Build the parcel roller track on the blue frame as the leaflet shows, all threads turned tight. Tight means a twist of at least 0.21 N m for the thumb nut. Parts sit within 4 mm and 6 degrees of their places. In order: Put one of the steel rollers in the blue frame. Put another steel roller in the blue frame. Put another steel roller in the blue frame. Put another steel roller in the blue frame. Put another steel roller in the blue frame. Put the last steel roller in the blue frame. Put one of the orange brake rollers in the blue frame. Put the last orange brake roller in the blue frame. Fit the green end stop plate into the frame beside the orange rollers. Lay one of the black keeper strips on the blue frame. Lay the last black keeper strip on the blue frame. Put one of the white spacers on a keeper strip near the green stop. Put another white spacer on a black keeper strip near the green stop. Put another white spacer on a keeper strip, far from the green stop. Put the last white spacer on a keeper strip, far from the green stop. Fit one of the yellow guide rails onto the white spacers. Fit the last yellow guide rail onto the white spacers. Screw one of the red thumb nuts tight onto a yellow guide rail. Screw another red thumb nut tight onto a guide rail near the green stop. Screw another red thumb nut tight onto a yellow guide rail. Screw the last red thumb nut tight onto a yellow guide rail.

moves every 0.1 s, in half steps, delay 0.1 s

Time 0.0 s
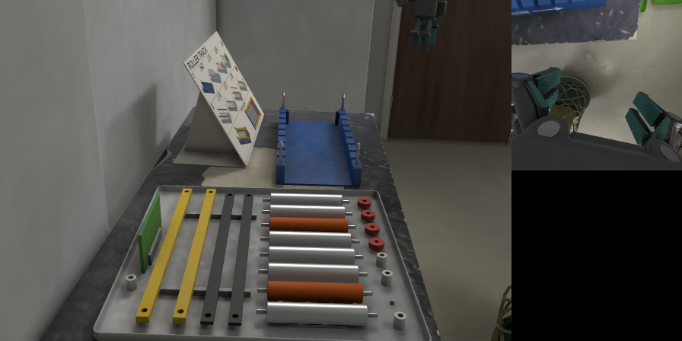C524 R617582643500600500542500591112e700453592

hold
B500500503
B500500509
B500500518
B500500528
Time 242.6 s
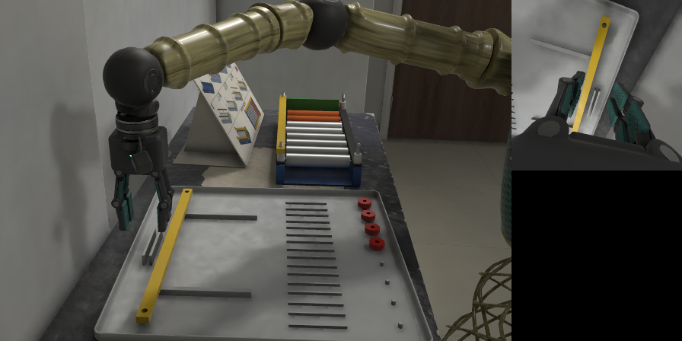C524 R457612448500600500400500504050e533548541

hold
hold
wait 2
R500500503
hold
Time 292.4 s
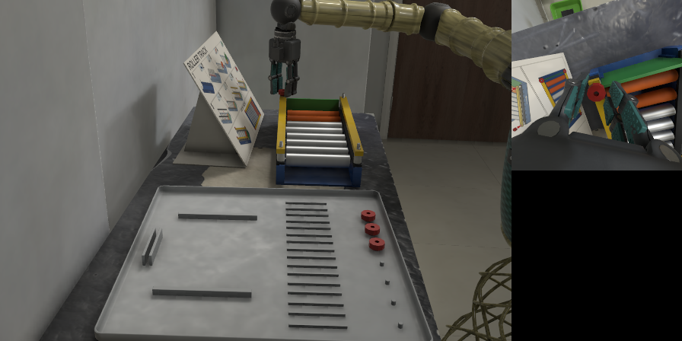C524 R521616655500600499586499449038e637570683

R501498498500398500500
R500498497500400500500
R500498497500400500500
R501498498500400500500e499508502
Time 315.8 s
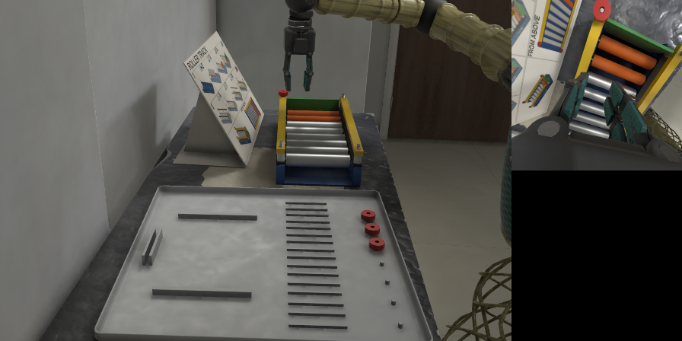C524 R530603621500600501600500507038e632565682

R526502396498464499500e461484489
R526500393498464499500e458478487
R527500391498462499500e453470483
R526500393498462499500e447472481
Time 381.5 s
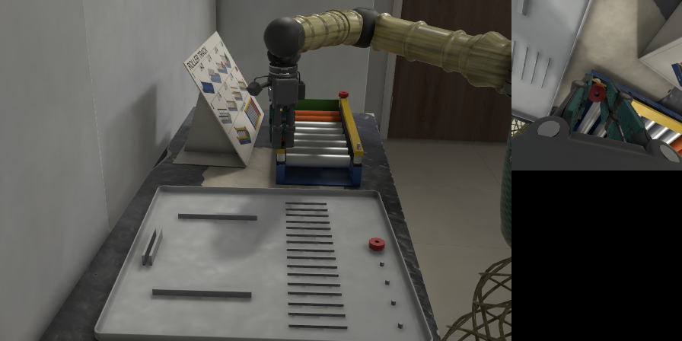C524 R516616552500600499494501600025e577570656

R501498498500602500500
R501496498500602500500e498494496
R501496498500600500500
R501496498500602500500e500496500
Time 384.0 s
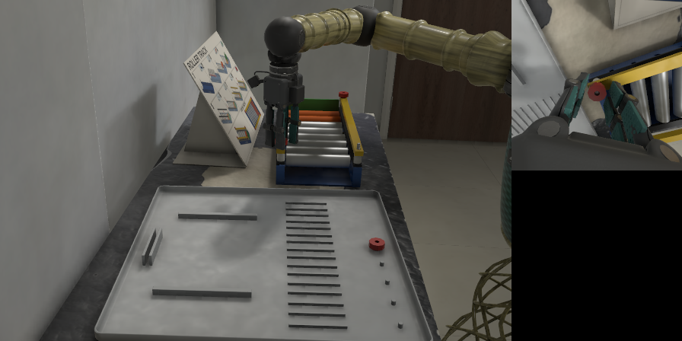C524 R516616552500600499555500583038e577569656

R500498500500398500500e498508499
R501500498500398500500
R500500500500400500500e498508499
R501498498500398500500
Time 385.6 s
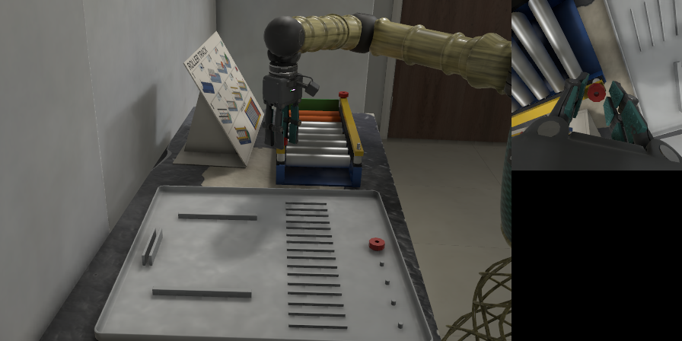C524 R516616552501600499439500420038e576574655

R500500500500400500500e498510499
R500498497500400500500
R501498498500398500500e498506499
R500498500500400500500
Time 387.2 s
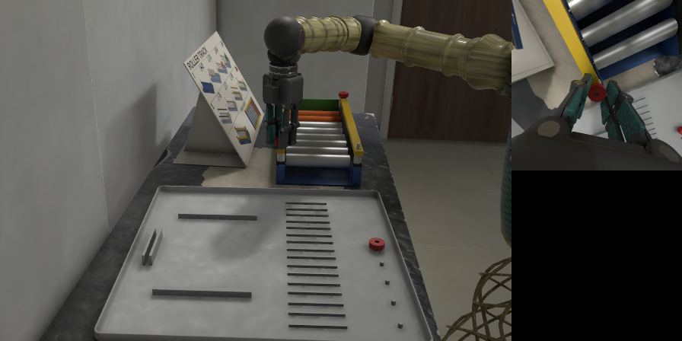C524 R516616552500600499571499430027e576576655

R501500498500596500500e500502500
R501500498500600500500
R501500498500600500500e500498500
R501500498500602500500
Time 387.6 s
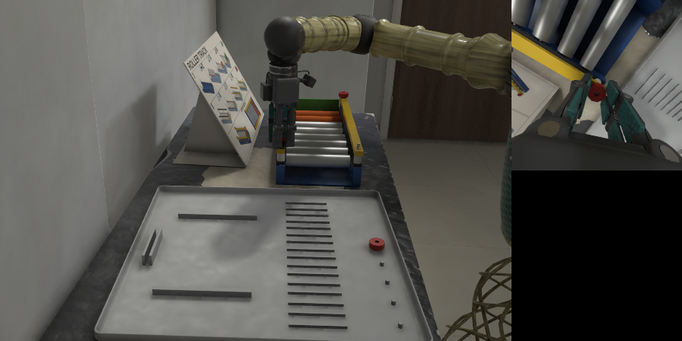C524 R516616552500600499514499401027e576575655

R501500498500602500500e500498500
R501500498500600500500
R501500498500600500500e500498500
R501498498500602500500
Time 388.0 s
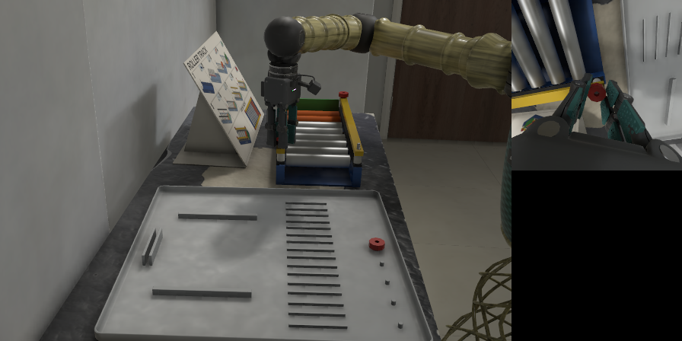C524 R516616552500600499441500419027e576574655

R501498498500602500500e500498500
R501498498500602500500
R501498498500600500500e500496500
R501498498500602500500
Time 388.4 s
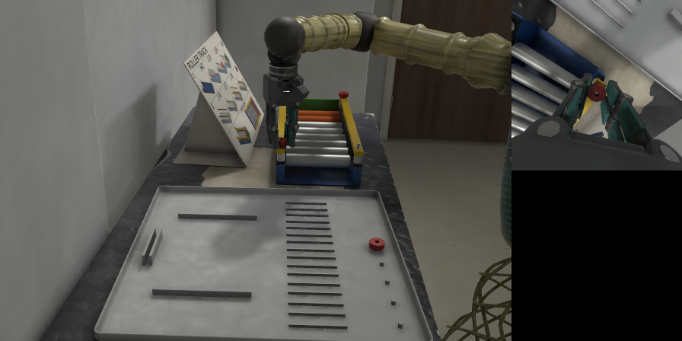C524 R516616552500600499402500483027e576573655

R501498498500602500500e500496500
R501498498500600500500
R501498498500600500500e500496500
R501498498500602500500
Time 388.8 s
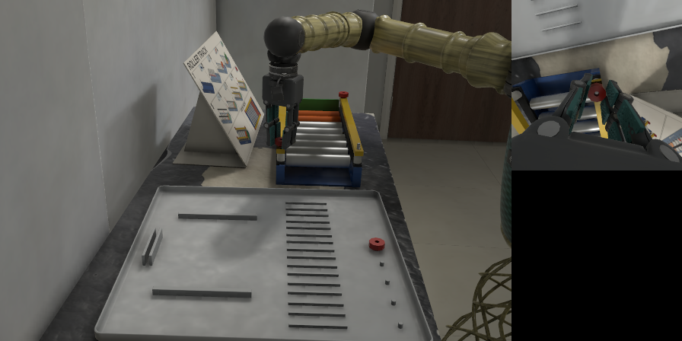C524 R516616552500600499417501556027e576571656

R501498498500602500500e500498500
R501498498500602500500
R501498498500602500500e500496500
R501498498500602500500
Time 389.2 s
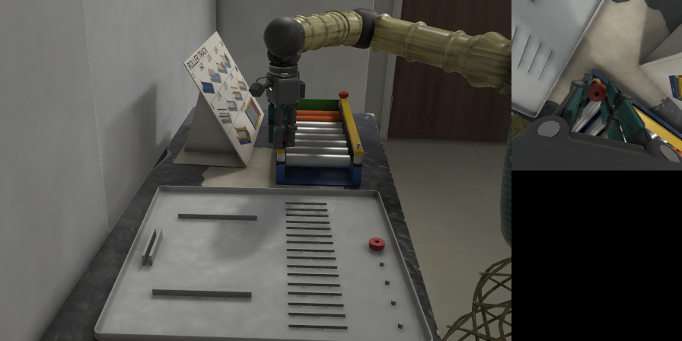C524 R516616552500600500479501598027e577570656

R501498498500602500500e500498500
R501498498500602500500
R501498498500600500500e502494501
R501498498500600500500e502496501
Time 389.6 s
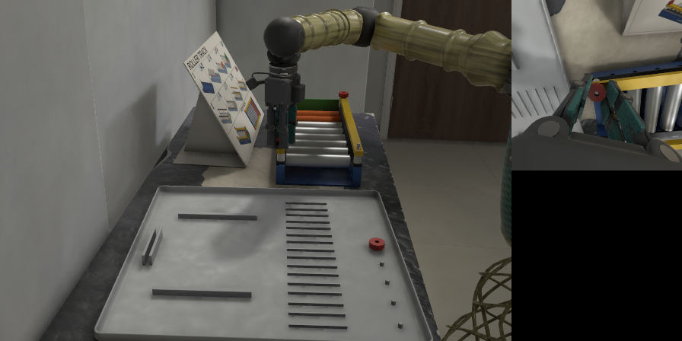C524 R516616552501600500554500584026e577569656

R501498498500602500500e500500500
R501498498500602500500
R501498498500602500500e502494501
R501498498502580501500
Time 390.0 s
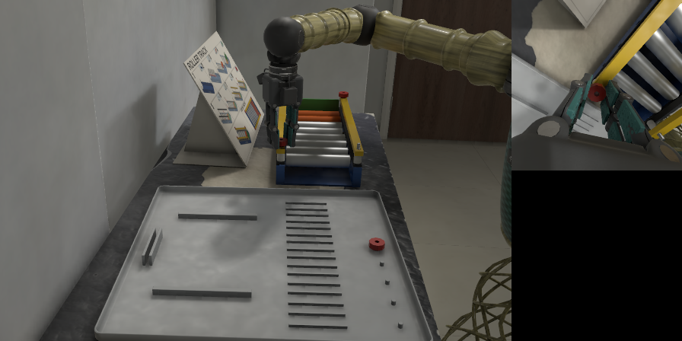C524 R516616552501600499597500523026e577568656

R501498498502542501500
R501498498500512500500
hold
hold
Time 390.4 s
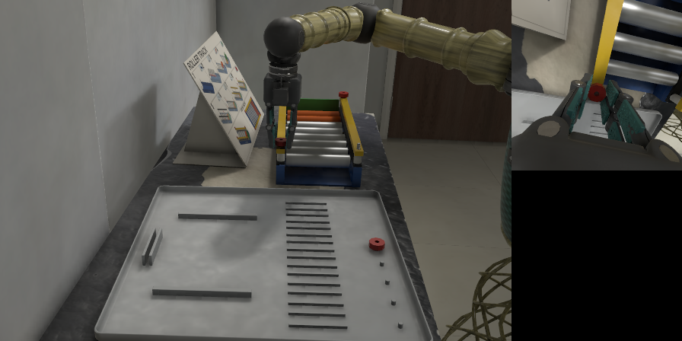C524 R516616552501600500599499486026e577567656

hold
R501498498500500500511
hold
hold
hold
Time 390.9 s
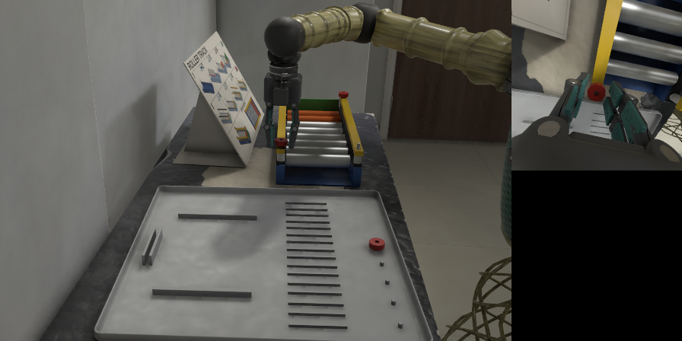C524 R516616552500600500599500486038e577567656

R501500498500494500500
R501498498500460500500e498508499
R500498500500422500500
R500500500500404500500e500504500
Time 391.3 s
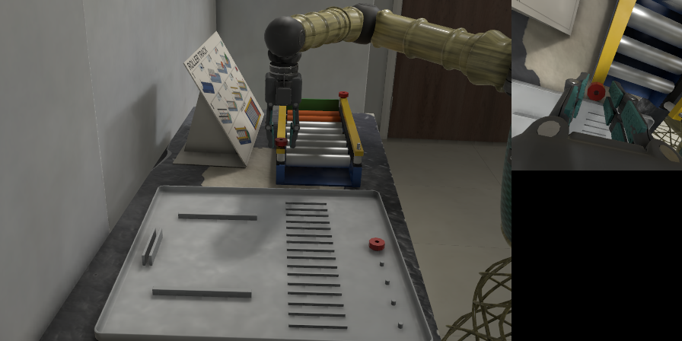C524 R516616552500600500600500507038e577568656

R500500500500400500500e498508499
R501500498500398500500
R498500499500398500500e498506499
R500498500500398500500
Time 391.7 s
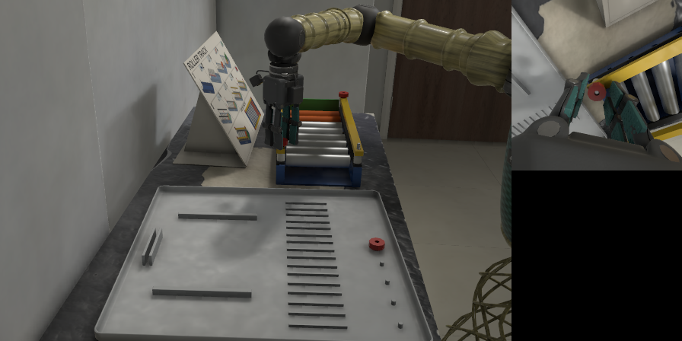C524 R516616552500600499567500574038e577569656

R501500498501400498500e499508502
R501498498500400500500
R500500497500400500500e497510498
R500500500500398500500
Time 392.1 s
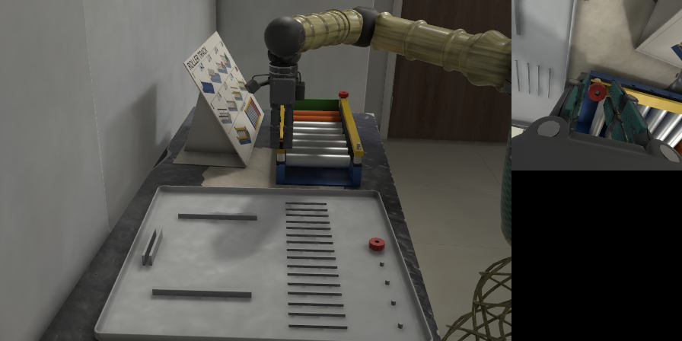C524 R516616552500600499497501600038e577570656

R500500500500398500500e498510499
R500498500500400500500
R501500498500400500500e500502500
R501500498500400500500e500504500
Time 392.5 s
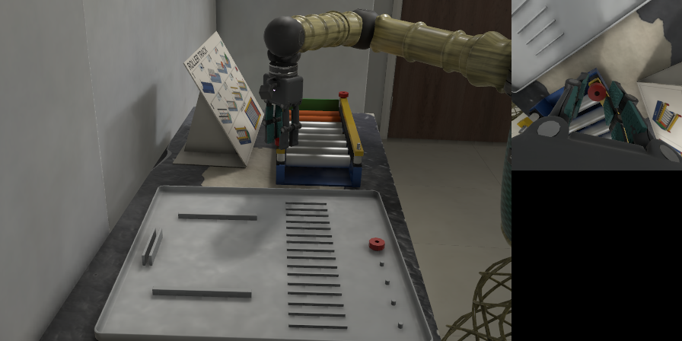C524 R516616552501600499429501570038e576571656

R501500498500398500500e498508499
R500500500500398500500
R500500500500400500500e498508499
R501498498500400500500
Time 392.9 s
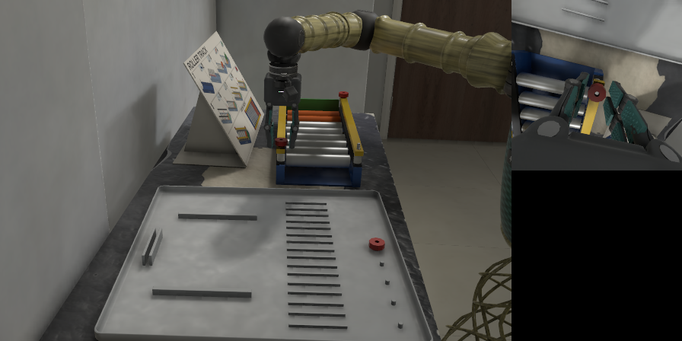C524 R516616552501600499400501500038e576572656

R501500498500398500500e498506499
R501500498500398500500
R500500500500398500500e500504500
R500498500500400500500e498510499
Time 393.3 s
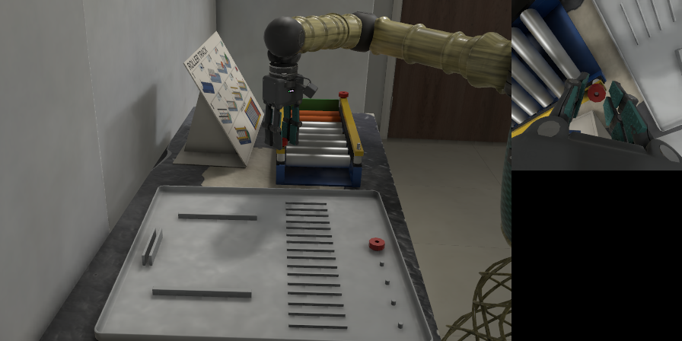C524 R516616552501600499428500431038e576573655

R500498500500398500500
R500500497500398500500e498502499
R500500497500400500500e497510498
R501500498500398500500
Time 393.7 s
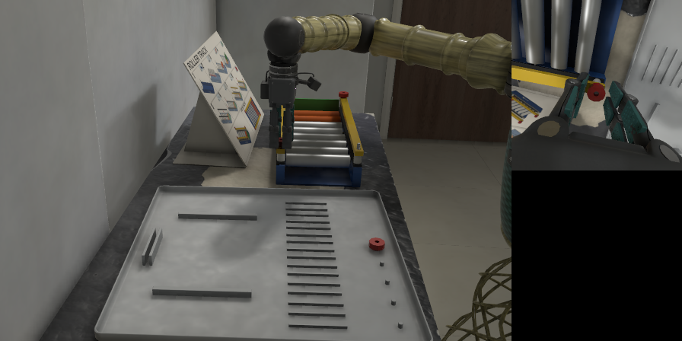C524 R516616552501600500497500400038e576574655

R500498500500400500500e500502500
R500500500500400500500
R500500500500420500500e500506500
R500498500500462500500
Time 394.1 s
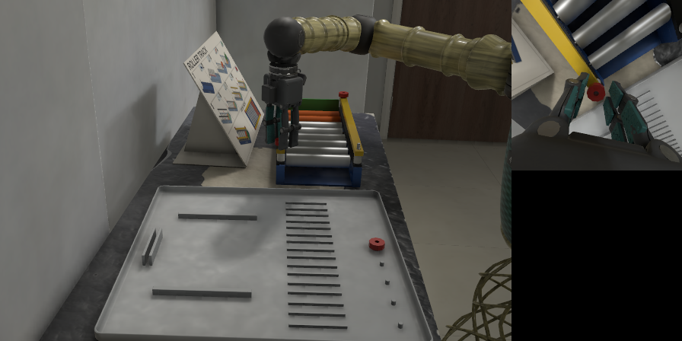C524 R516616552501600500565499424038e576575655

hold
hold
hold
R501500498500502500462
hold
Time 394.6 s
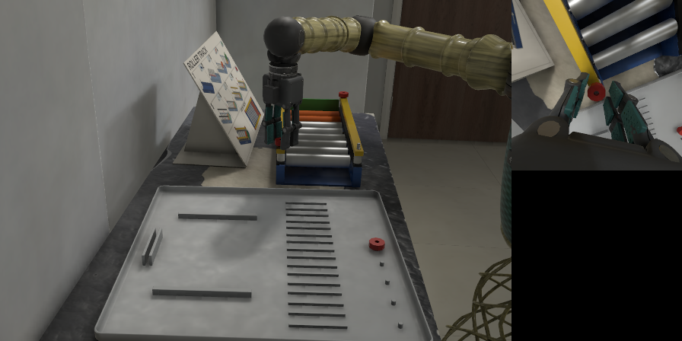C524 R516616552501600500572499431038e576576655

R501498498500500500500
R501498498
hold
hold
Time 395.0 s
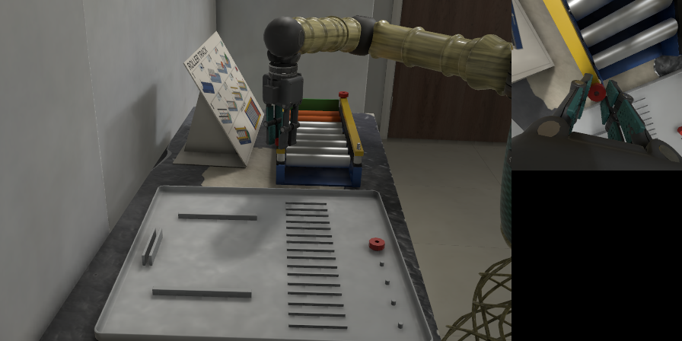C524 R516616552501600500572499430026e576576655

R501498498500522500500
R501498498500564500500e500498500
R501498498500592500500
R501498498500600500500e500498500
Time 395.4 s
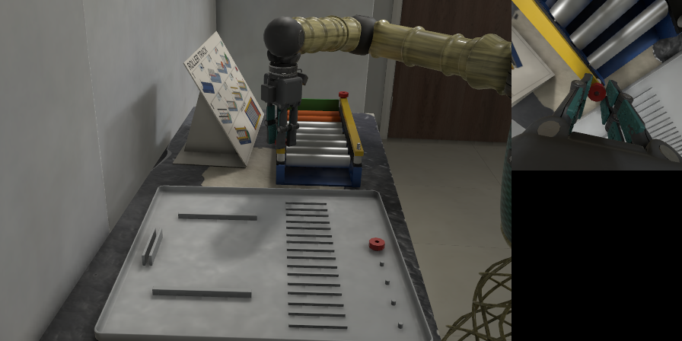C524 R516616552501600499547499412026e576576655

R501498498500602500500
R501498498500602500500e502494501
R501498498502600501500e498500499
R501498498502602501500
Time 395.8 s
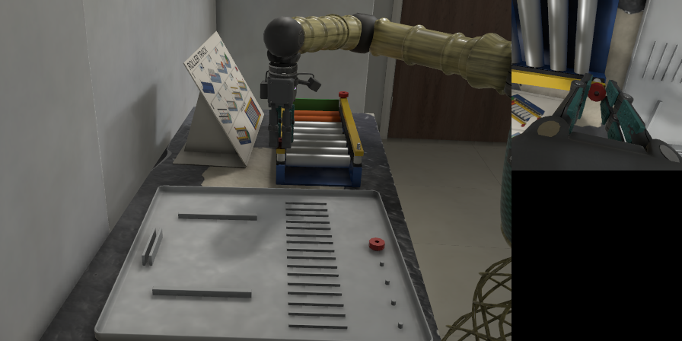C524 R516616552501600499472500404026e576574655

R501498498500600500500e502492501
R501498498500602500500e500500500
R501498498500602500500
R501498498500602500500e502490501
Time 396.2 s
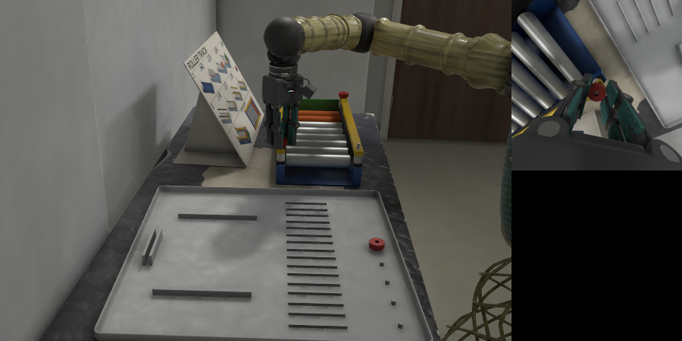C524 R516616552500600499413500450026e576574655

R501498498500602500500e502494501
R501498498500602500500e500500500
R501498498500600500500
R501498498500600500500e498494496
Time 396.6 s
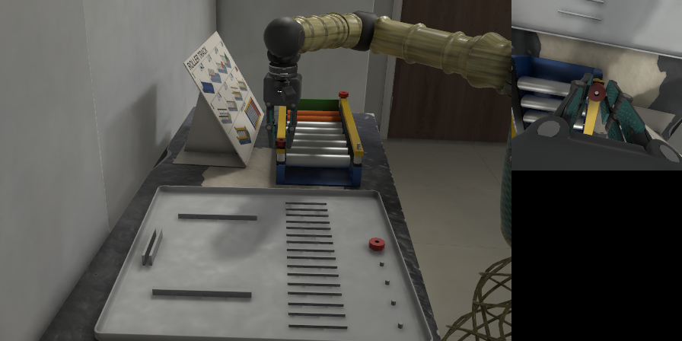C524 R516616552501600499403501525026e576573656

R501498498500600500500
R501498498500602500500e500498500
R501498498500602500500
R501498498500602500500e498494496
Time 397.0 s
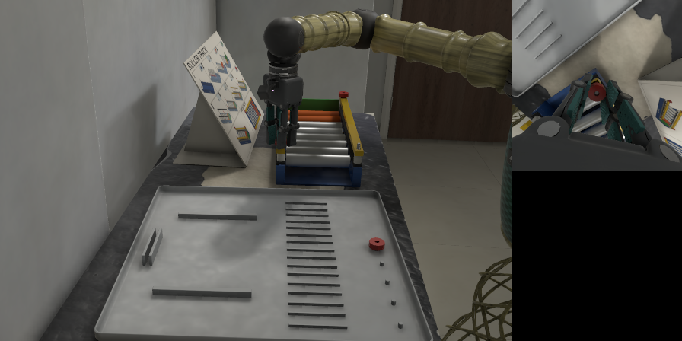C524 R516616552500600499447501585026e577571656

R501498498500602500500
R501498498500600500500e500498500
R501498498500602500500
R501496498500602500500e500496500
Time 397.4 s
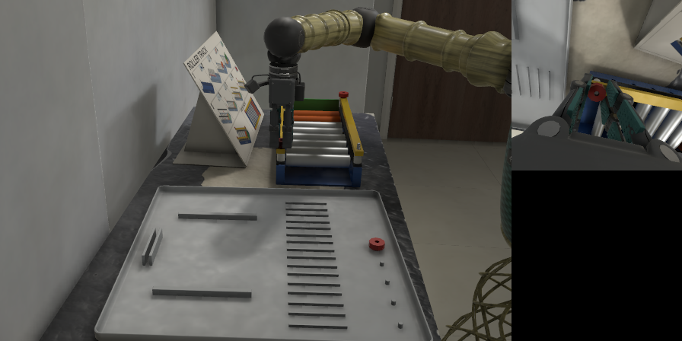C524 R516616552500600499521501598026e577570656

R501496498500602500500
R501496498500600500500e498494496
R501496498500602500500
R501496498500602500500e500498500
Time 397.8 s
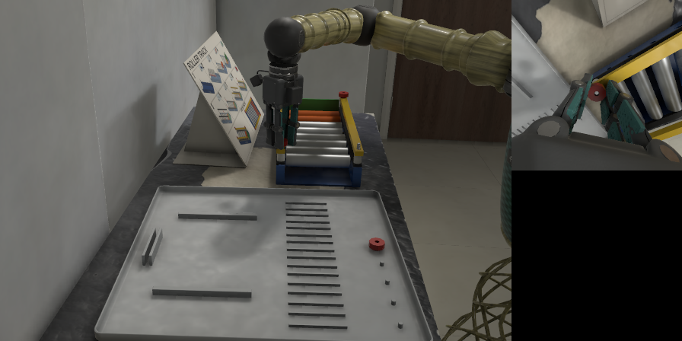C524 R516616552500600499583500555026e577569656

R501496498500600500500
R501496498500590500500e500496500
R501496498500556500500
hold
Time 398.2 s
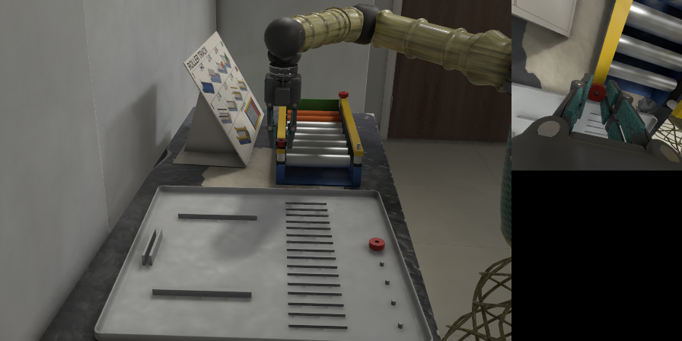C524 R516616552500600499599500489026e577568656

hold
R501496498500500500512
hold
hold
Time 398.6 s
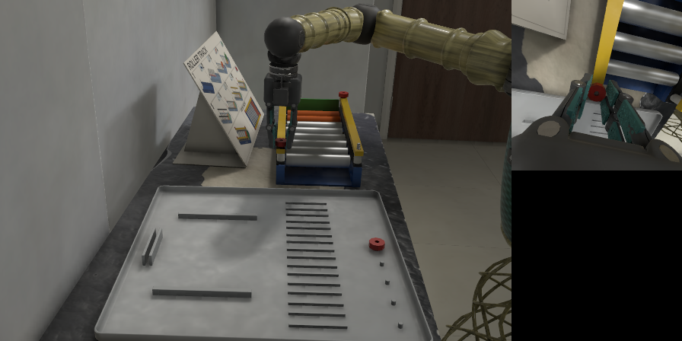C524 R516616552500600499599500486032e577568656

hold
hold
R501500498501472498500
R501500498501432498500e497504498
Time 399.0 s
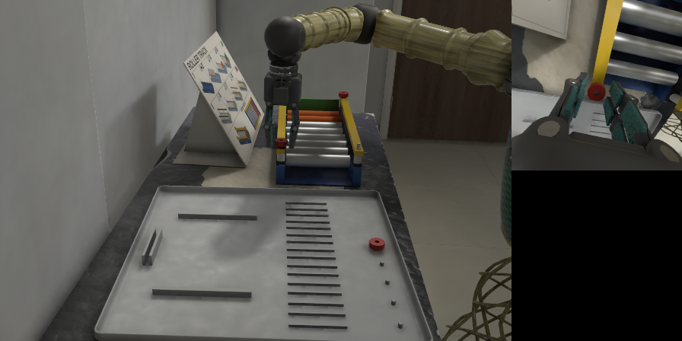C524 R516616552500600499599500489038e577568656

R500500497500408500500
R500500500500400500500e498508499
R500498500500398500500
R500500500500400500500e498510499
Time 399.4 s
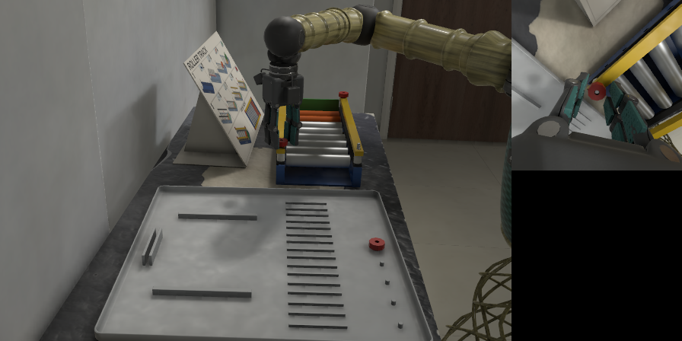C524 R516616552501600500584500555038e577568655

R500498500500398500500
R501500498500398500500e498506499
R501500498500400500500
R501500498500400500500e498508499
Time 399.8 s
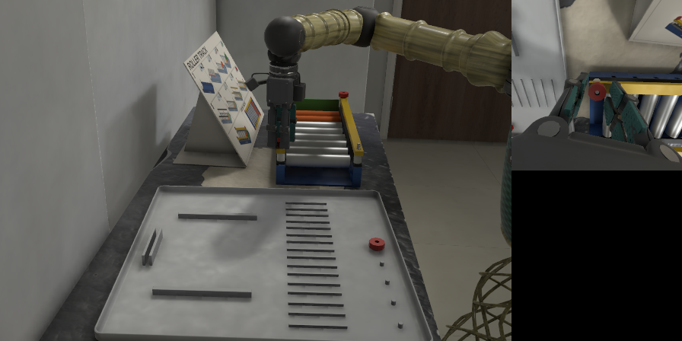C524 R516616552500600499522500598038e577570656

R500500500500398500500
R500500500500400500500e498510499
R500498500500400500500
R501500498500400500500e498508499
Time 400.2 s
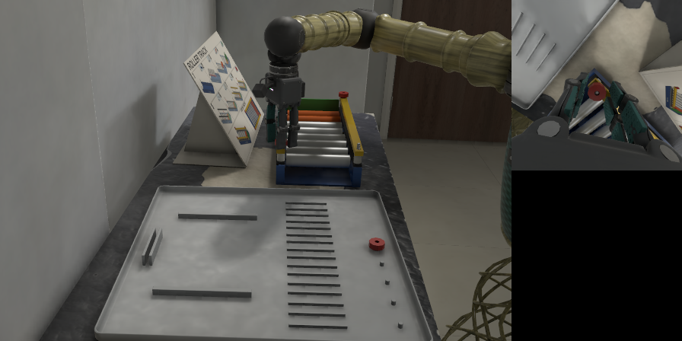C524 R516616552500600499448501585038e576571656

R501500498500398500500
R501500498500398500500e500502500
R500498500500400500500e500504500
R500500500500400500500e498510499
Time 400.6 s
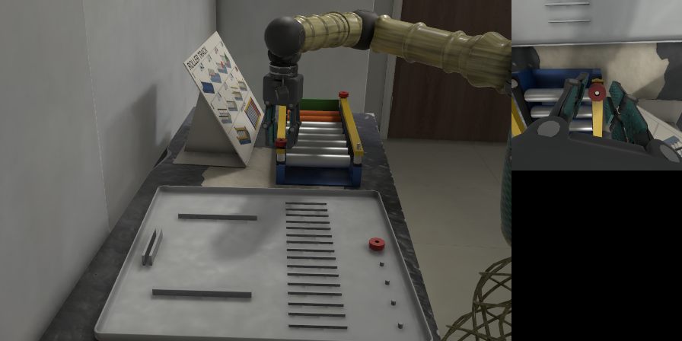C524 R516616552500600499403501525038e576572656

R498500499500398500500
R500498497500400500500e497506498
R501498498502400501500
R500500500500400500500e500504500
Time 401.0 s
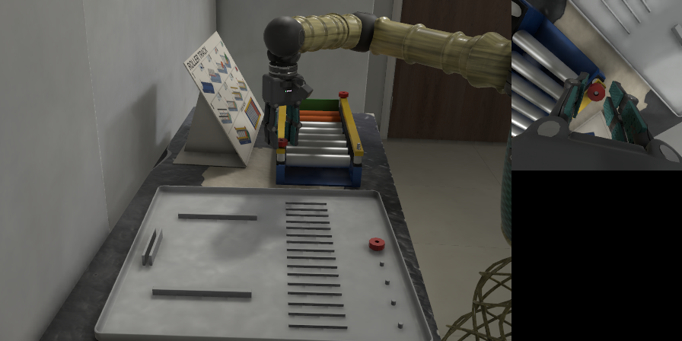C524 R516616552501600499413500451038e576573655

R500500500500400500500e500506500
R501500498500398500500e498510499
R501498498500398500500
R501500498500400500500e500502500
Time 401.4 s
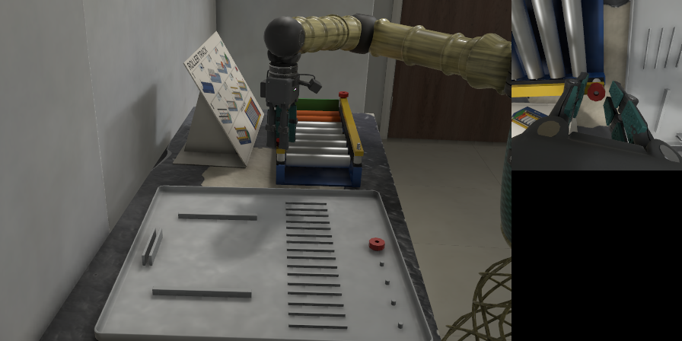C524 R516616552501600499472500404038e576575655

R500500500500398500500e500506500
R500500500500400500500e498510499
R500498500500398500500
R501500498500410500500e500500500
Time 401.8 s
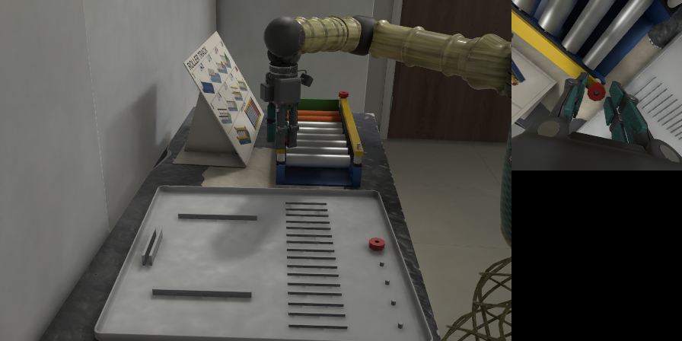C524 R516616552500600499546499411038e576576655

R501500498500450500500
hold
R500498500500498500500
hold
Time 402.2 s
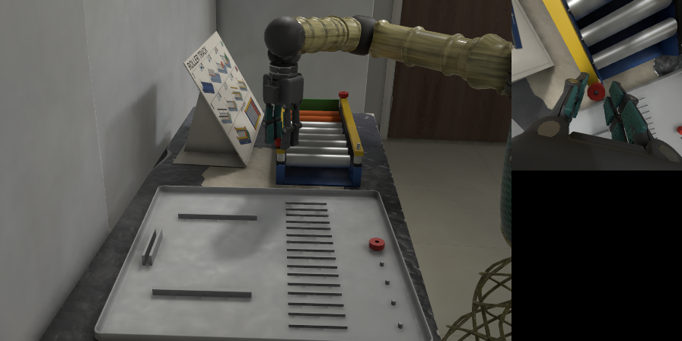C524 R516616552500600499572499431038e576576655

hold
R500500500500502500462
hold
hold
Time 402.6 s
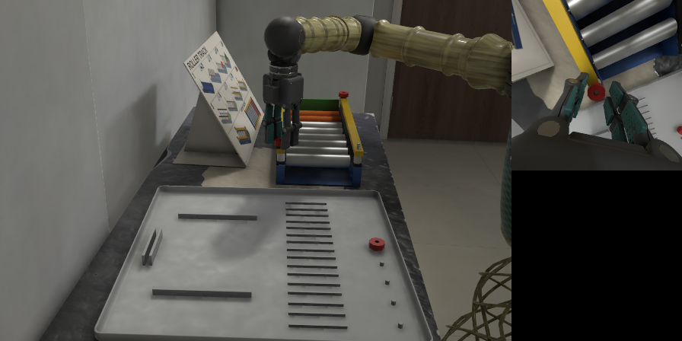C524 R516616552500600499572499430035e576576655

hold
hold
hold
R501500498500512500500
R501500498500550500500e496502495
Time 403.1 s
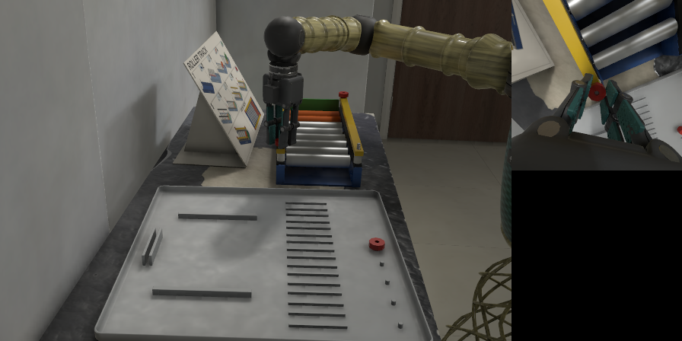C524 R516616552500600499571499430025e576576655

R501500498500584500500
R501500498500596500500
R501500498500600500500
R501500498500600500500e498506499
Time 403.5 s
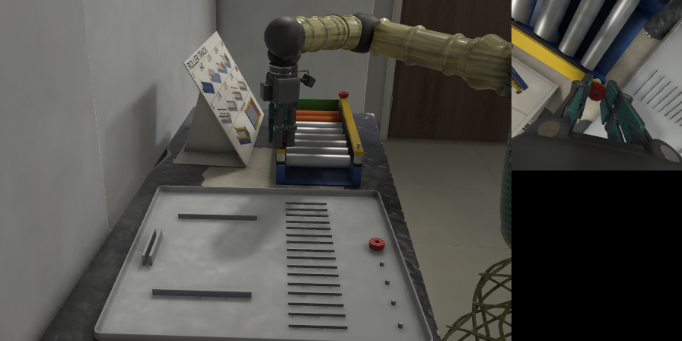C524 R516616552500600499517499402025e576574655

R501500498500600500500
R501500498500600500500e500498500
R501500498500600500500e500500500
R501500498500598500500
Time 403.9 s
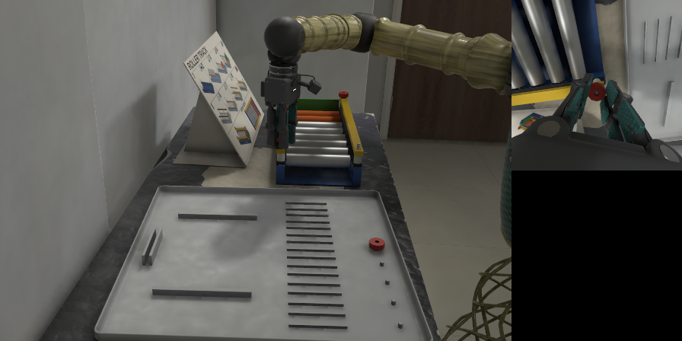C524 R516616552500600499445500417025e576574655

R501500498500598500500e500496500
R501498498500598500500
R501498498500598500500e500498500
R501498498500600500500
